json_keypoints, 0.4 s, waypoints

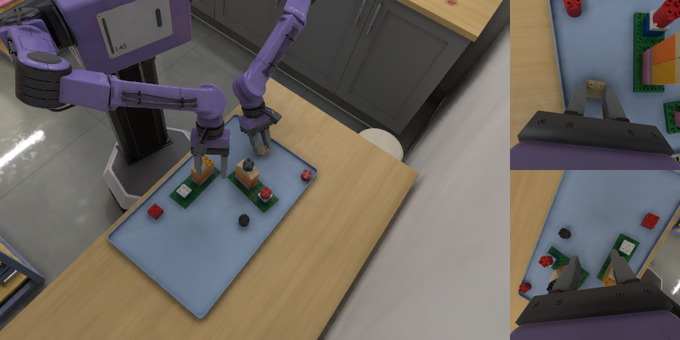R 536 -32 138, 34 -19 -92, -60 -80 -6, 56. L 499 180 31, 47 -1 -88, -2 -100 0, 30. Base. Camera 942 -298 1030, -34 36 -87, 59 80 10
{"right": {"points": [495.7, -8.8, 248.8, 559.2, -1.9, 140.5, 513.6, -62.1, 136.3]}, "left": {"points": [442.8, 181.2, 137.2, 498.7, 154.9, 31.3, 499.7, 205.3, 31.3]}, "base": [0.0, 0.0, 0.000]}

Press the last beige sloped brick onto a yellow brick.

{"right": {"points": [520.9, -23.0, 244.3, 581.8, 13.0, 140.3, 568.3, -61.2, 134.2]}, "left": {"points": [440.6, 164.8, 187.2, 491.7, 133.4, 81.3, 500.1, 173.2, 81.3]}, "base": [-0.1, 0.0, 0.000]}
